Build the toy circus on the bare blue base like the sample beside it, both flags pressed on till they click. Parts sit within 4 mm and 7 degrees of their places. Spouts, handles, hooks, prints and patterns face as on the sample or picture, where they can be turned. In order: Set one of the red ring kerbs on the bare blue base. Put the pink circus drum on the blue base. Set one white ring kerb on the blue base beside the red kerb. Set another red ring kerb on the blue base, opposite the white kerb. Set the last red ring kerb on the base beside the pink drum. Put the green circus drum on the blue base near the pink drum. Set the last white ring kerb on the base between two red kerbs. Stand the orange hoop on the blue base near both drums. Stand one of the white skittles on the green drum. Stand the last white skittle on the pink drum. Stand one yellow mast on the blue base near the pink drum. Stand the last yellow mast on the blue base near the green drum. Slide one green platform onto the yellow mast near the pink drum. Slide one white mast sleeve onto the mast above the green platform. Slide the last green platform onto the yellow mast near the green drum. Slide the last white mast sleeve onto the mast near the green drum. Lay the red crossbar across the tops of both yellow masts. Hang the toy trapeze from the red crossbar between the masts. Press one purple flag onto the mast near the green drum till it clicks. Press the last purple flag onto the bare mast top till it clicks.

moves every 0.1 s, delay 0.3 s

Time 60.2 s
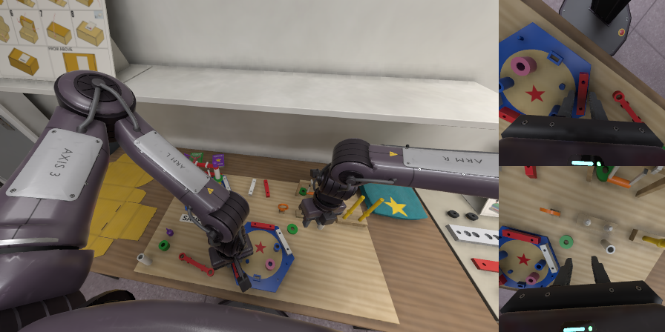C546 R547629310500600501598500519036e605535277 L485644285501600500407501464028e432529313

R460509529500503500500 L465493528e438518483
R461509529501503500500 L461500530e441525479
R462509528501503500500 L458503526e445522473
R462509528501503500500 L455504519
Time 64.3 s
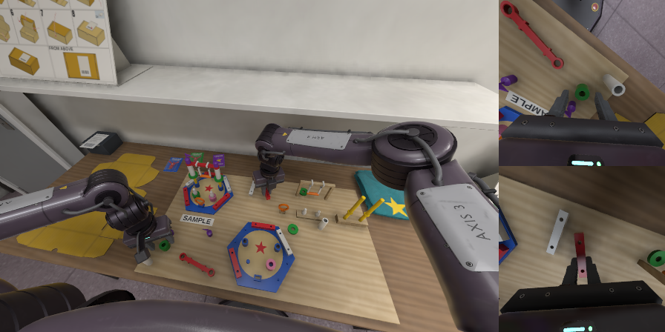C546 R514643345500600501594500535015e565542299 L425643297500600500407500464050e369553255

R492495468499472500500e501490498
R494495468500473500500e503488497
R497495469500473501500e503489497
R500495469500473500500e506487496
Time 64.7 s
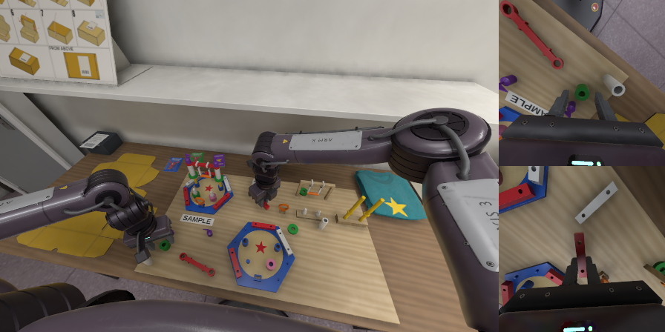C546 R509641331500600500570500571015e567536297 L425643297500600500407500464050e369553256

R502495469500473500500
R505495470500472500500
R507495471499472500500
R509495471499473500500
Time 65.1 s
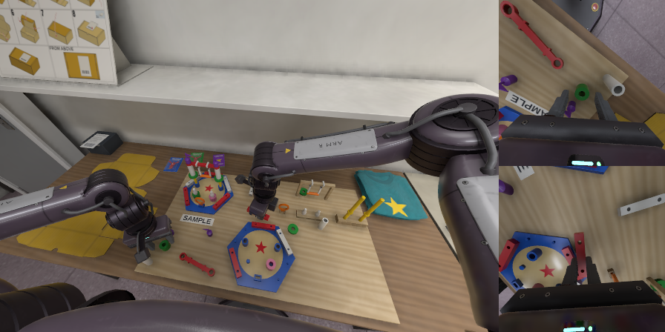C546 R508639318500600501534499594015e569530296 L425643297500600500407500464050e369553256

R512495471500473500500e508486493
R515496470500473500500e509485492
R516496471500473500500
R517497473500474500500
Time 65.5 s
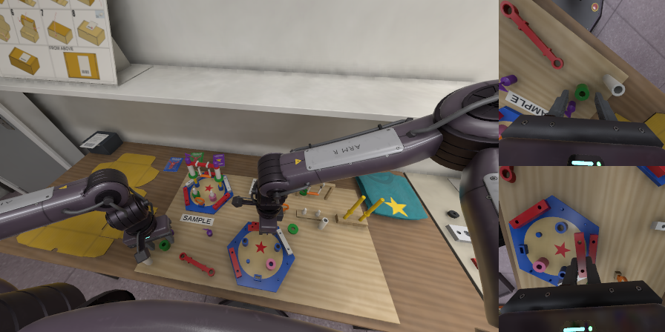C546 R511636305500600500492500600015e573525293 L425643297500600500407500464050e369553256

R516498473500475500500
R516500475500476500500
R515503476499477500500
R513509479500480500500e503499499
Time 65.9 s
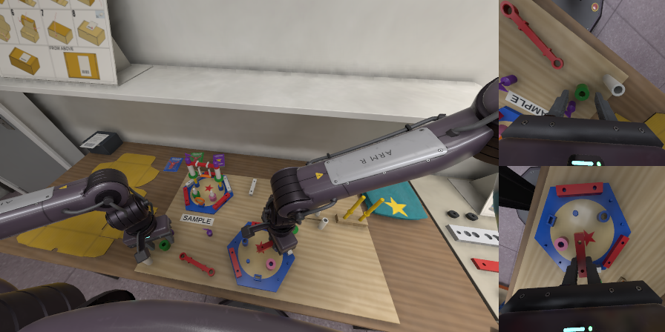C546 R518635293500600500452500588015e578520290 L425643297500600500407500464050e369553256

R511514482500484500500e499503502
R506515489500490500500e498509505
R503514495500495500500e502515506
R502508498e503512504
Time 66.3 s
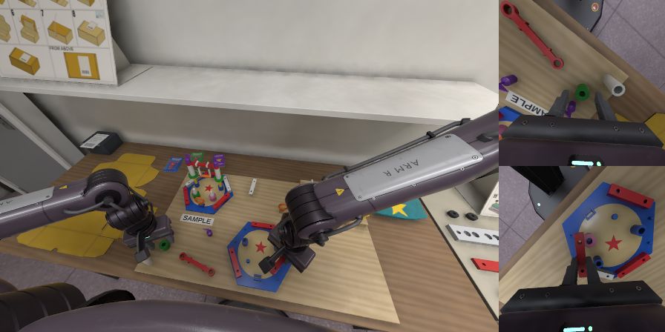C546 R524638284500600500426500568015e580520289 L425643297500600500407500464050e369553256

hold
hold
hold
R500500499
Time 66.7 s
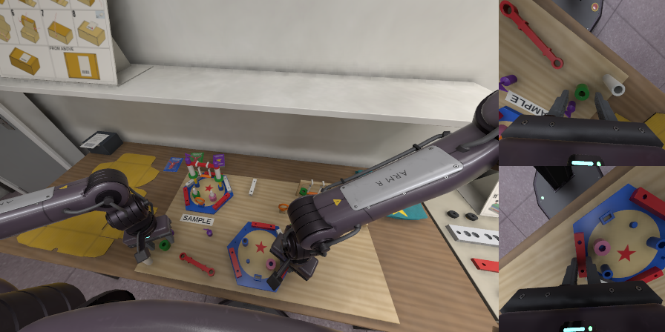C546 R526643281500600499421500562015e581525290 L425644297500600500407500464050e369553256

R500502499
R500503500
R500504500
R501504499
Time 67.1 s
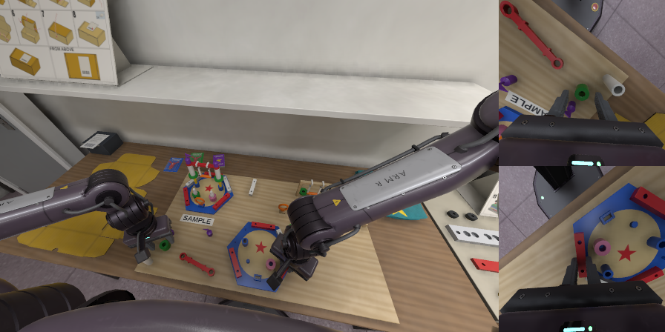C546 R526644281500600500422500562015e581525291 L425644297500600500407500464050e369553256

R501504499
R501504499
R500504499
R500505499e504511502
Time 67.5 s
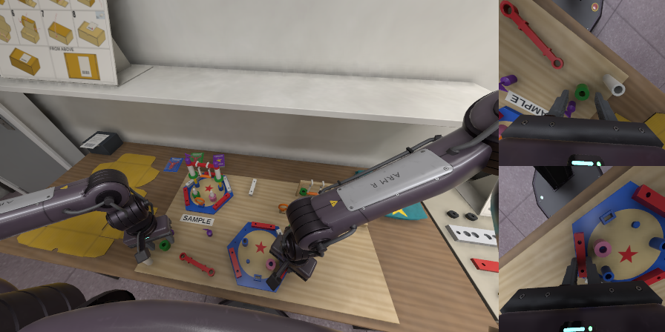C546 R526646282500600500422500562015e580527291 L425644297500600500407500464050e369553256

R500505499e506514502
R500505499e505512501
Re503508501
R500500499e499499501
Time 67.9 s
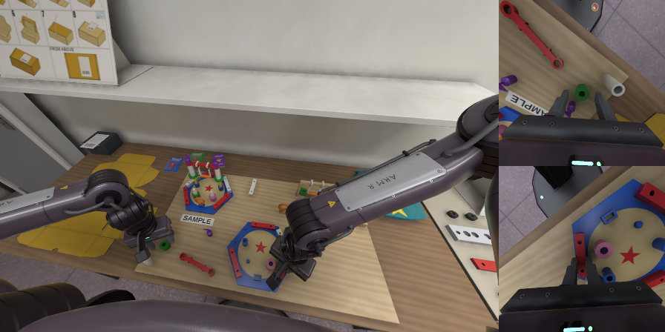C546 R526647282500600499422500562015e581530292 L425644297500600500407500464050e369553256

hold
hold
hold
hold
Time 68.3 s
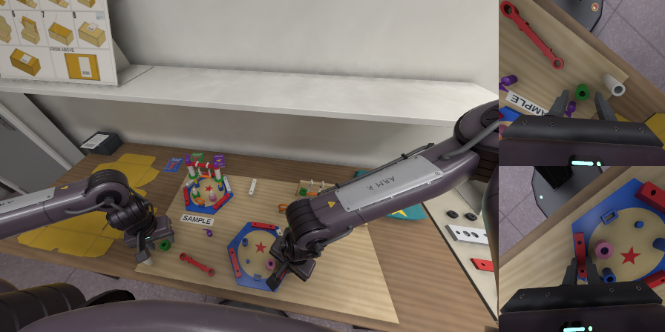C546 R525648282500600500422500562015e582531292 L425644297500600500407500464050e369553256

hold
R500500499500501500513 L500505499
L500510499500500500460
L500511499500500500460
L500510499500500500460
L500505499500500500460
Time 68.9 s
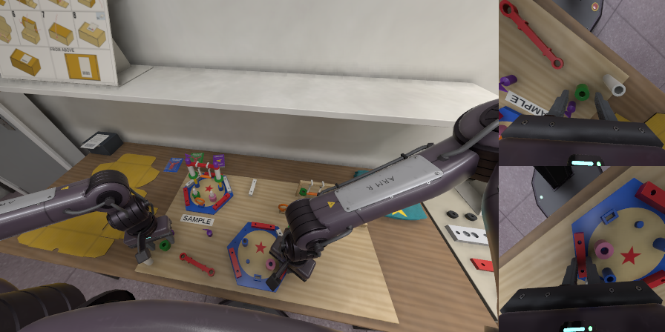C546 R525648282500600499422500562015e582531292 L425646297500600500407500464050e369552257

L501501499501500500467
hold
hold
hold
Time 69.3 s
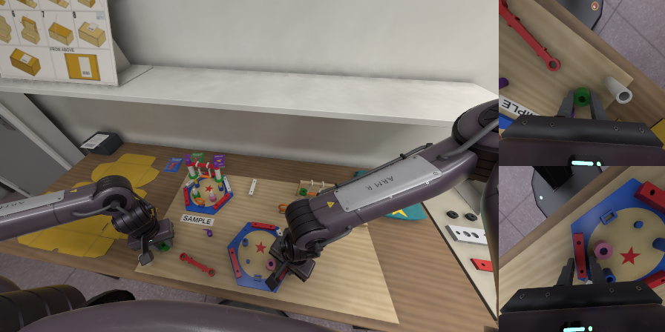C546 R525648282500600499422500563028e582531292 L425649297500600500407500464028e370552258

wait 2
R501493499
R501486499
R499486503500504500500
R497489508500509500508
